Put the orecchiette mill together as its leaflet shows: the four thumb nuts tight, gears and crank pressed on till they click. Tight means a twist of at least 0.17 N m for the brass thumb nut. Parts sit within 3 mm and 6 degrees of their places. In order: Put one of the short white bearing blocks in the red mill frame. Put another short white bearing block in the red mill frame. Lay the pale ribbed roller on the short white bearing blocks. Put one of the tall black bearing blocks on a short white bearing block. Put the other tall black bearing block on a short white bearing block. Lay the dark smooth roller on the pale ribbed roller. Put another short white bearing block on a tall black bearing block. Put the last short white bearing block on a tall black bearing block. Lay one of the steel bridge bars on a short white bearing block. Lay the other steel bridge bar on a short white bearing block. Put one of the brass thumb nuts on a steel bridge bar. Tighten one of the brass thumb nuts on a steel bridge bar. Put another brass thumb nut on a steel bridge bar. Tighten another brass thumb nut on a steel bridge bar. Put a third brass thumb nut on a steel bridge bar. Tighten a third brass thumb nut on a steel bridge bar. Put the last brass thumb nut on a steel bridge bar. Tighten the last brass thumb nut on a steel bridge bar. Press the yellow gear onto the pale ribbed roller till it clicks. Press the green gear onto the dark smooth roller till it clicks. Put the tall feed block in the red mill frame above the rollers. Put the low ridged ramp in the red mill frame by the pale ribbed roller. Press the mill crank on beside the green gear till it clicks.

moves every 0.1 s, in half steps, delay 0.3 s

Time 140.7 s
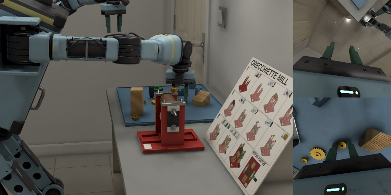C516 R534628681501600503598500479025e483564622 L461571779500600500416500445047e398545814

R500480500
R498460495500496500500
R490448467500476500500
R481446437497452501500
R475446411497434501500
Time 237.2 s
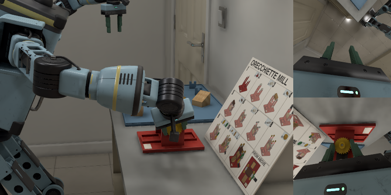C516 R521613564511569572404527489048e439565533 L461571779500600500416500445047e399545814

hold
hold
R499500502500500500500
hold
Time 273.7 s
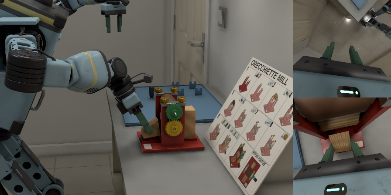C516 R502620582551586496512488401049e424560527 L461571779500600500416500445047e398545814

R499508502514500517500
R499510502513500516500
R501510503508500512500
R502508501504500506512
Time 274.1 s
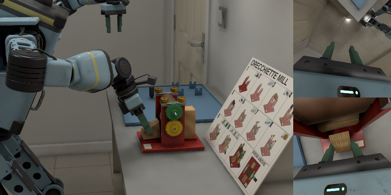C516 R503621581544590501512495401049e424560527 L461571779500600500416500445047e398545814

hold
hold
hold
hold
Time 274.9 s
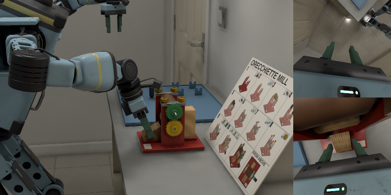C516 R503623582538592505513500401061e426560528 L461571779500600500416500445047e398545814

R498448499 L528522466489514504500
R489418500499500506500 L545536445482522505500
R480392500497500516500 L560548428478530506500
R464378502497500527500 L567556416473534506500
R453376504497500533500 L570558413470536504500e579502469
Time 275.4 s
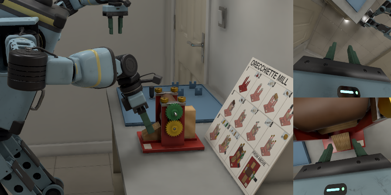C516 R503617581538592505513500401061e425559527 L464574776498600496414496450035e401544813

R448376504495500537500 L571558411468536504500
R451384503496500535500e545460522 L571558411467536501500
R462410501497500527500e533460519 L573558412466534498500
R476442500497500518500e525476513 L573556412465532496500
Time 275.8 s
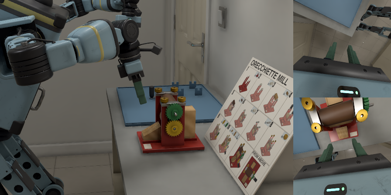C516 R495592581522598503513501401061e428555529 L478585759490597478405485474035e417544808

R487472501497500512500e519488511 L571558411466532494500
R496490500 L571554411465532491500
L573554412465530491500
L570556415465528491500
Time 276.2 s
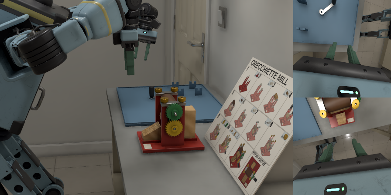C516 R487572582502600500513500401061e435548532 L494597740482589458402482504035e436550799

L556554426469522491500
L540552443477516492500
L520542465489508495500
L503530484496502498500
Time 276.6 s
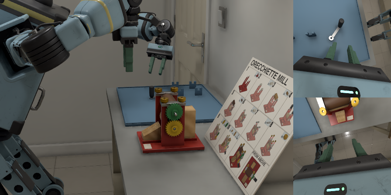C516 R486571582500600500513500401061e436548532 L510609721475576440405493530035e453563782

L500514496
hold
hold
L500500500
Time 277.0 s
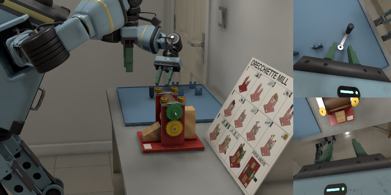C516 R486571582500600500513500401061e436548532 L516618713473571435407499538035e458571773

hold
hold
hold
hold
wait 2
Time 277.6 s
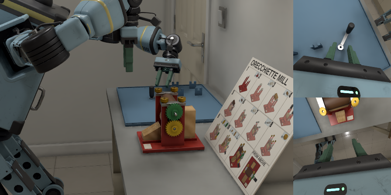C516 R486571582500600500513500401061e436548532 L516619712473571434407500537035e458571773

L500514496499500497500
L499528493497500497500
L497534492
L497530492
L499520493
L499512497
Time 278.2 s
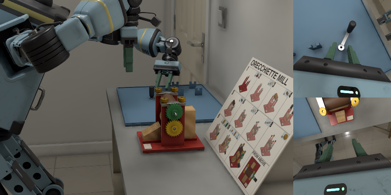C516 R486571582500600500513500401061e436548532 L516623711474570434407501537035e458573773

hold
L500502500
L500500500501500498465
hold
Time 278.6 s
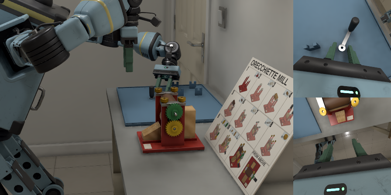C516 R486571582500600500513500401061e436548532 L515627710474570434407501537035e458575771

L500500500500500500500
hold
hold
hold
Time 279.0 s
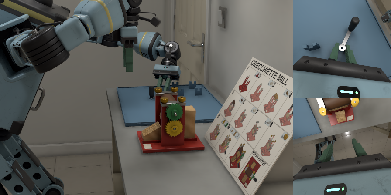C516 R486571582500600500513500401061e436548532 L515627710475571434407502537021e457575772

L500480500
L500454500
L502418501e501454513
L500394500e501442513
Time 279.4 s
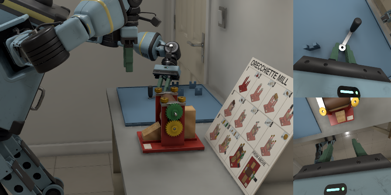C516 R486571582500600500513500401061e436548532 L515626710475570434407502537020e457575772

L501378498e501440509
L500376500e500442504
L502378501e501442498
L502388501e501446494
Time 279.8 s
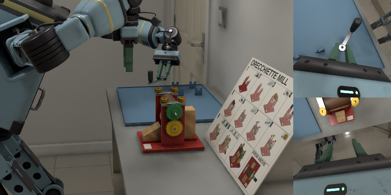C516 R486571582500600500513500401061e436548532 L515607710475571434407502537020e457566774

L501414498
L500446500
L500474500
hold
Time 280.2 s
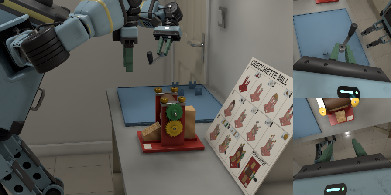C516 R486571582500600500513500401061e436548532 L515581710475571434407502537019e458554774

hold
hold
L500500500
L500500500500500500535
